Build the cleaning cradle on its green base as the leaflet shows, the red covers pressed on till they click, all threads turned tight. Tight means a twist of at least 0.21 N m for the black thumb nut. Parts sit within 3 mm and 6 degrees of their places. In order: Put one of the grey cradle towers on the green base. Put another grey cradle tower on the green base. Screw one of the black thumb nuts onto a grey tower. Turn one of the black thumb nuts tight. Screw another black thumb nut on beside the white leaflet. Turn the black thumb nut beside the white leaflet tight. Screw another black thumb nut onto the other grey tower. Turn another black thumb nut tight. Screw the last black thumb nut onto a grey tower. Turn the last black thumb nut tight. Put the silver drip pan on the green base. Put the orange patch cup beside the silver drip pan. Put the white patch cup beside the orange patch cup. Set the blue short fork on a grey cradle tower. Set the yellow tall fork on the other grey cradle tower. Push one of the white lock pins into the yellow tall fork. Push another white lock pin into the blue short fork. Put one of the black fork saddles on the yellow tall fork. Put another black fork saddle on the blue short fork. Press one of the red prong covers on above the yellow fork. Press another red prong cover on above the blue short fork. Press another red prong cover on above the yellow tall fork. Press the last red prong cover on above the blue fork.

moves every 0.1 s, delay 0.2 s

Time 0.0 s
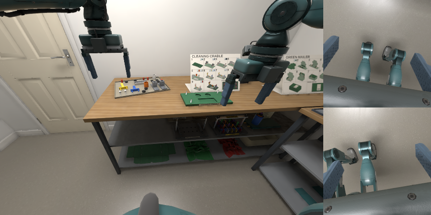C536 R560547326500600499600500508110e605491266 L450533351500600501600500509110e415491286 E495535

hold
R500497500 L500497500
R500490500e500491500 L500490500e500491500
R500482500e500482500 L500482500e500482500
R500476500e500477500 L500476500e501477500
R500475500e499477500 L500475500e501478500
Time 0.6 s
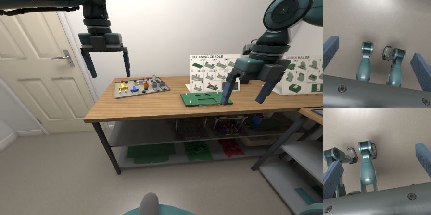C536 R560546326500600499600500508110e605492266 L450532351500600500600500508110e415492286 E495535

R500477500e499478500 L500477500e501478500
R500483500e501480500 L500483500e499480500
R500492500e501487501 Le498486500
hold
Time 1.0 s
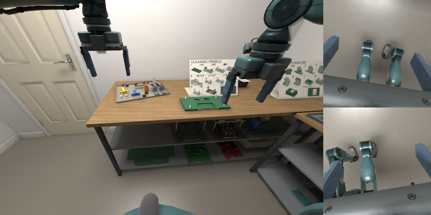C536 R560546326500600499600500508110e605491266 L450531351500600501600500509110e416492286 E495535

L500501500
hold
hold
hold
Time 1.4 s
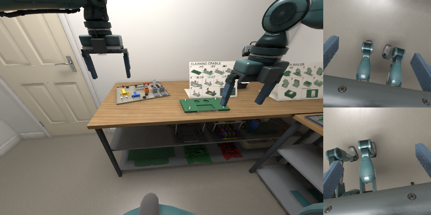C536 R560547326500600499600500508110e605491266 L450533351500600500600500509110e415491286 E495535

B504498497
B511495492
B520491486
B529487481
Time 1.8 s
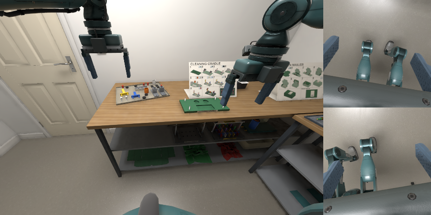C536 R560547326500600500600500508110e605491266 L450533351500600501600500509110e415491285 E495535

B537483475
B544479470
B550476465
B555473462
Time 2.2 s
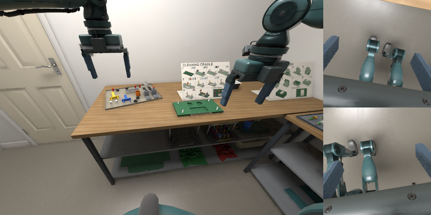C536 R560547326500600500600500508110e604491265 L450533351500600501600500509110e414491282 E495535

B558471459
B561469456
B563469455
B564469455
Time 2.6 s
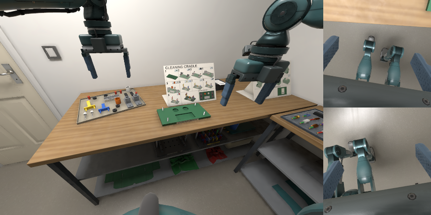C536 R560547326500600500600500508110e604491264 L450533351500600501600500509110e413491281 E495535

B563469457
B561470457
B558471459
B554474462
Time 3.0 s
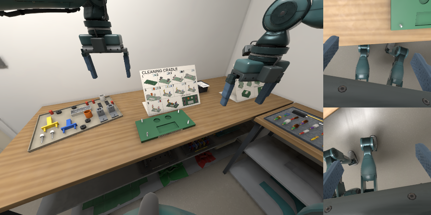C536 R560547326500600499600500508110e604491264 L450533351500600500600500509110e413491281 E495535

B548477466
B542480470
B535483476
B528487481
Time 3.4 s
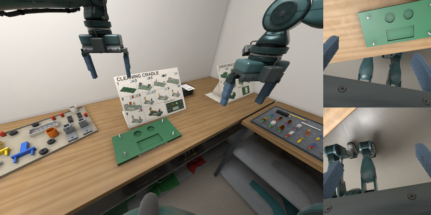C536 R560547326500600499600500508110e604491264 L450533351500600500600500509110e414491282 E495535

B519491487
B510495493
hold
hold
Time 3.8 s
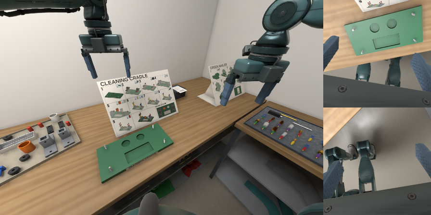C536 R560547326500600499600500508110e605491265 L450533351500600500600500509110e415491285 E495535

hold
hold
hold
E508500
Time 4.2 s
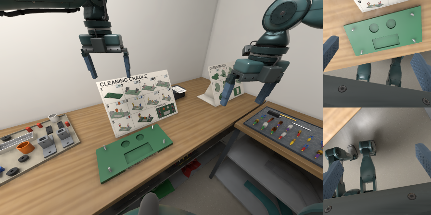C536 R560547326500600499600500508110e605491266 L450533351500600501600500509110e415491286 E495535

E532502
E565504
E596506
E615507
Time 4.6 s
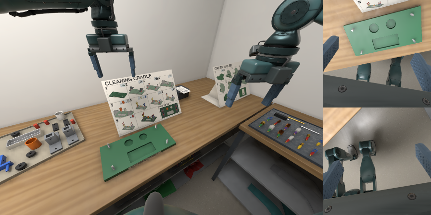C536 R566547321500600499600500501110e607491259 L458533353500600501600500502110e419491291 E499535

E614507
E595505
E560503
hold
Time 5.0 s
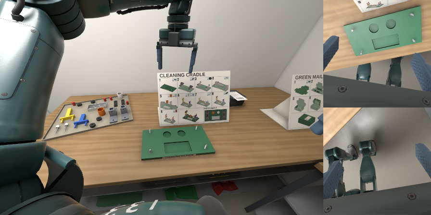C537 R599547281500600500590500457110e608490207 L516532358500600501591500458110e453491319 E525537

hold
hold
hold
hold
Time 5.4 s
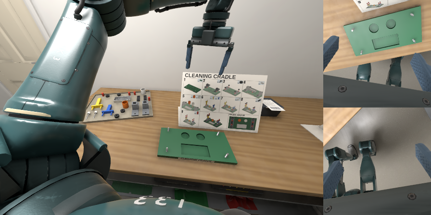C538 R605546265500600500583500444110e603490190 L535532353500600500583500445110e467490324 E533537

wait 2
L499502503
L496506510499498499500e496508508
L491512520498496498500e491517516
L485519530498494497500e485525522
L478526539498492496500e480533526
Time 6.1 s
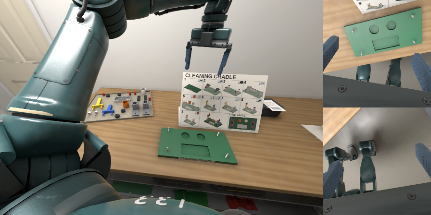C538 R605547265500600500583500444110e603490190 L534534356501600500584499446110e466492326 E534537

L469533548498488496500e474541527
L458540554498484496500e470546526
L446546557499481498500e465549521
L435549555499479500500e462549515
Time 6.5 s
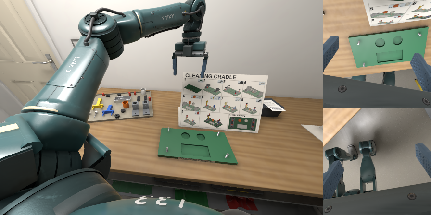C538 R605547265500600500583500444110e603490190 L523546373507600497591492459110e459505336 E534537

L426550550500477502500e461546510
L422547542501477504500e461540504
L424541533501479505500e466533500
L431533523501482505500e469525497
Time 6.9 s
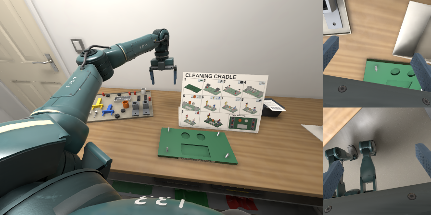C538 R605546265500600500583500444110e603490190 L495566395507600498599492489110e443525343 E534537

L446524514501487505500e477520496
L465514508501492504500
L485506503500496502500
hold
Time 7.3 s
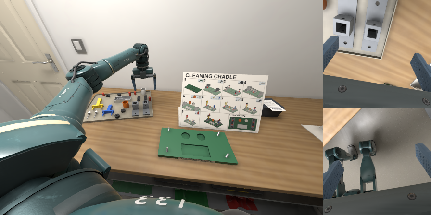C538 R605546265500600500583500444110e603489190 L469578404501600500599499512110e430536342 E534537

hold
L501500500
hold
R500499497 L501503500500500500460
R499494489 L500514500500500500460
R498489479 L500525500500501500460
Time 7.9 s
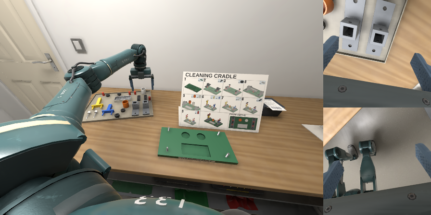C538 R605546265500600500583500444110e603490190 L467579405500600500599500515110e429537342 E534537

R497485471 L500532499500501500460
R497484469 L500533499500500500460
R498485473 L500528500
R498489481 L500520500
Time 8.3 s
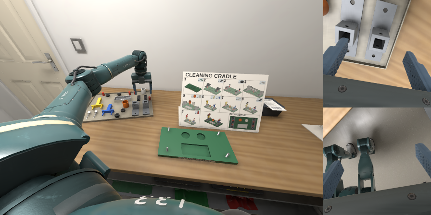C538 R605542257500600500583500444110e603492182 L467588405500600500599500514080e428541341 E534537

R499495490 L500510500
hold
hold
hold
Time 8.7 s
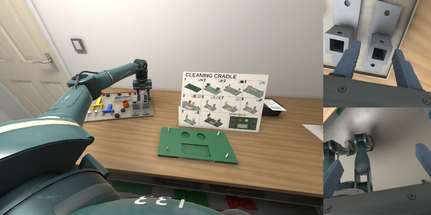C538 R604537249500600500583500444110e602495175 L467597405500600500599500514049e428544341 E534537

hold
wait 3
L503506495501501500500
L506513491
L505518492
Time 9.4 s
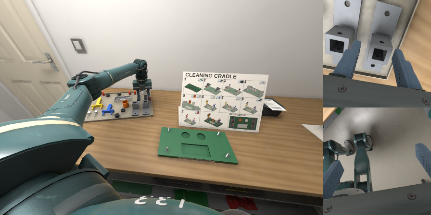C538 R604537249500600500583500444110e602495175 L467597405500600500599500514049e428544341 E534537

L503517496
L501513498
L501507500500500499460
L500503500500500499460
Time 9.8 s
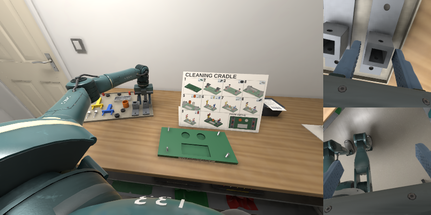C538 R604537249500600500583500444110e602495175 L469604402500600501599500513049e426546340 E534537

L500501500500500500460
L500500500500500500464
L500498500
L501488499
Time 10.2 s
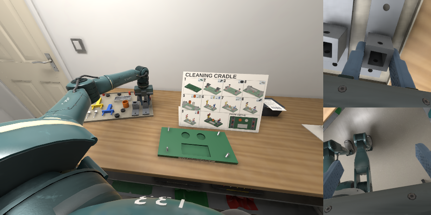C538 R604537249500600500583500444110e602495175 L469605402500600501599500513035e425547340 E534537

L503476495500501500500
L511473479500502500500
L519476463500503500500
L525482452500505500500
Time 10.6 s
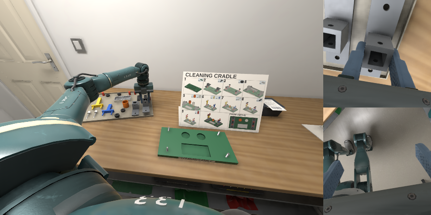C538 R604537249500600500583500444110e602495175 L470598400501600501599499513035e425546340 E534537

L527486448500505500500
L528490446499506500500
L529492445499506500500
L529494445499506500500
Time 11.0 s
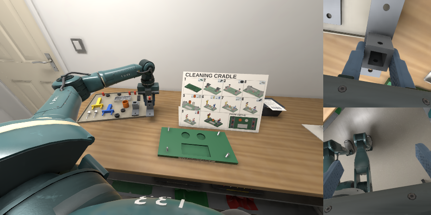C538 R604537249500600500583500444110e602495175 L480592380500600502600500506035e418544338 E534537

L528495446499506500500
L529496446499506500500e511498505
L529496446499505500500e516498507
L526498450499504500500e521498508
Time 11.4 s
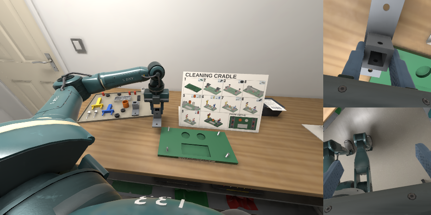C538 R604537249500600499583500444110e602495175 L492589358500600501600500497035e419544338 E534537

L523502455499504500500
L518506466499503500500
L512508477499502500500
L506506489
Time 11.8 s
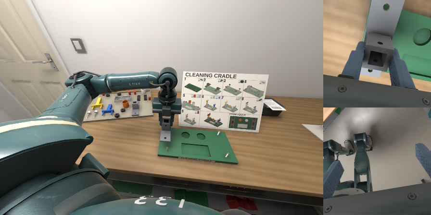C538 R604537249500600500583500444110e602495175 L502589337500600501600500491035e427543341 E534537

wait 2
L500500500
hold
L499502500
L499504500500501500500
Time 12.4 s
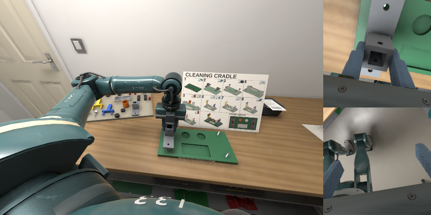C538 R604537249500600500583500444110e602495175 L505591333500600500599500490035e430544342 E534537

L498506501
L498506501501501499500
L498505501
L499505500
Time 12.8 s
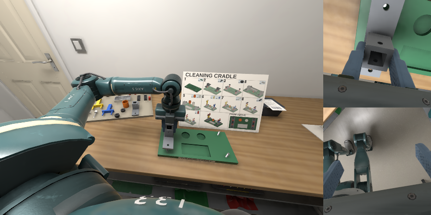C538 R604537249500600500583500444110e602495175 L504593333500600500599500489035e430545342 E534537

L500506500
L500506500
L500505500
L500505500
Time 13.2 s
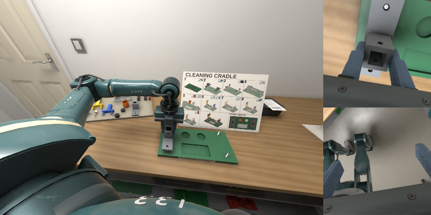C538 R604537249500600500583500444110e602495175 L504595333501600501599499488035e429546341 E534537

L500506500
L500506500
L500505500
L500505500
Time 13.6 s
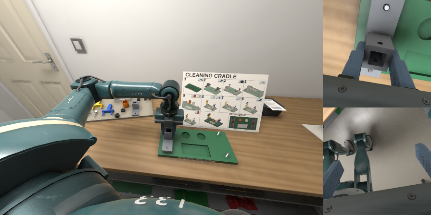C538 R604537249500600500583500444110e602495175 L504598334501600501599499488035e429547341 E534537

L500506500
L500506500
L500505500
L500503500
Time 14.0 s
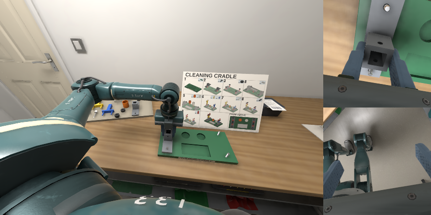C538 R604537249500600500583500444110e602495175 L504600334501600501599499488035e429548341 E534537

L500502500
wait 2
L500501500
L500500500500500500512
hold
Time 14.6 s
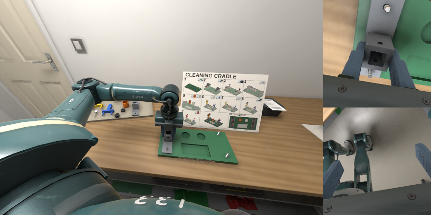C538 R604537249500600500583500444110e602495175 L504601334500600501599500488035e429549341 E534537

hold
hold
L500497500
L500486500
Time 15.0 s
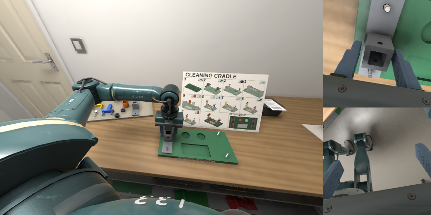C538 R604537249500600500583500444110e602495175 L504601334500600501599500488047e429549341 E534537

L497474503500497500500
L485473519500487500500
L472479536500475500500
L463488547500466500500
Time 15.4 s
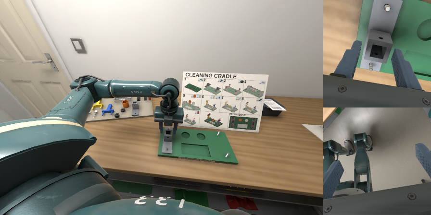C538 R604537249500600500583500444110e602495175 L503594335500600501600500492047e428546341 E534537

L461494550500461500500e469494486
L460499551500458501500e473493487
L460501551500456501500
L459502551500454501500
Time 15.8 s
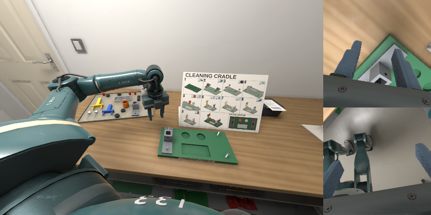C538 R604538249500600500583500444110e602496175 L487590354500600500591499542047e416544336 E534537

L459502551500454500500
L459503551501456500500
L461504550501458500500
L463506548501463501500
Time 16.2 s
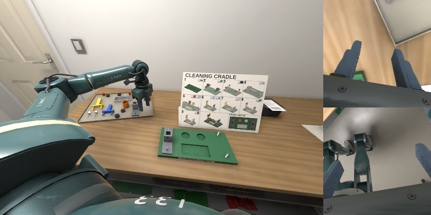C538 R604538249500600500583500444110e602495175 L470591376500600500545500589047e410543333 E534537

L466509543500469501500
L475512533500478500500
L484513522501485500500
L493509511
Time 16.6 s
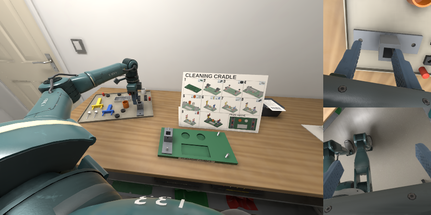C538 R604538249500600500583500444110e602495175 L455594395500600499496501600047e411544334 E534537

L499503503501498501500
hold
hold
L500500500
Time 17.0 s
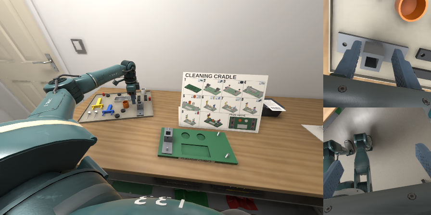C538 R604538249500600500583500444110e602495175 L452597399500600500486500599047e413545335 E534537

hold
L505500501
L513500501
L519500501
L518501501
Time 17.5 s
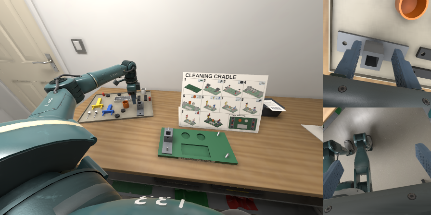C538 R604538249500600500583500444110e602495175 L453597399499600500486500599047e414545335 E534537

L513501501
hold
hold
hold
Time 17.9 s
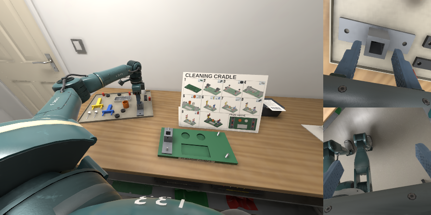C538 R604538249500600500583500444110e602495175 L460597400499600500486500599047e418545337 E534537

L500506500500501499500
L500513500
L500518499
L500518499
L500513500
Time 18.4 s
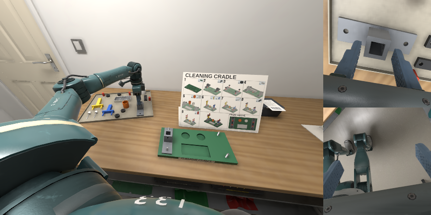C538 R604538249500600500583500444110e602495175 L460600400500600500487500599047e418546337 E534537

L500507500500500500460
L500502500501500500460
L500500500500500500460
hold
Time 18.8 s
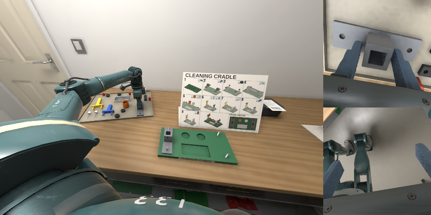C538 R604538249500600500583500444110e602495175 L460605400500600500487500599041e418548337 E534537

L500498500
L500486500
L501471500
L506456497501501500500
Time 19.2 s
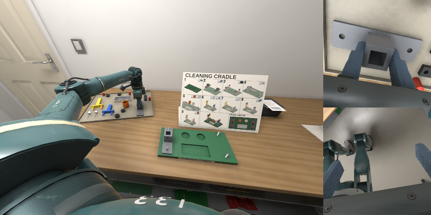C538 R604538249500600500583500444110e602495175 L460605400500600500487500599036e418548337 E534537

L512447492500502500500e501480502
L521445485500502500500
L531449479500502500500
L540460473500503500500
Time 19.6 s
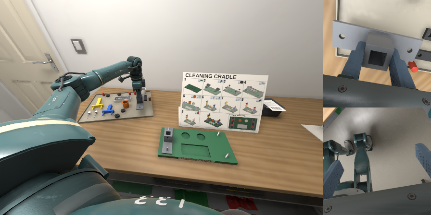C538 R604538249500600500583500444110e602495175 L462589398500600501488499599036e418542337 E534537

L546469470499503500500
L550478467499503500500
L551485465500503500500
L552489464500503500500e526487507
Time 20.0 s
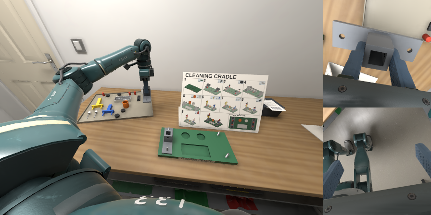C538 R604538249500600500583500444110e602495175 L478571387500600501492499600036e423537340 E534537

L553491464500503500500e528486506
L553492464500503500500e531484505
L553493464499503499500e535484504
L553492464499503499500
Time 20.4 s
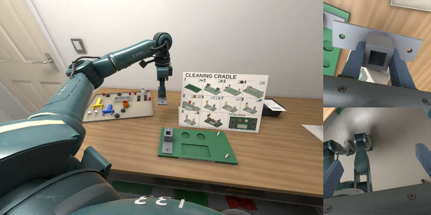C538 R604538249500600500583500444110e602495175 L499565372500600501496499600036e434532342 E534537

L553492465500503500500
L553492464500503500500
L552493464500503500500e545482493
L553495464500503500500e546481489
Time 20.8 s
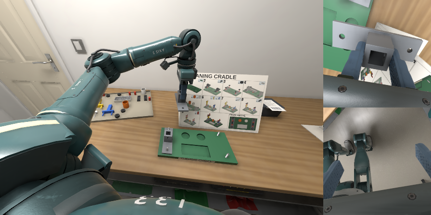C538 R604538249500600499583500444110e602495175 L522563357500600500501500600036e451527344 E534537

L553498464500503499500
L551508465500503499500
L549519467500503500500
L542534472500502500500
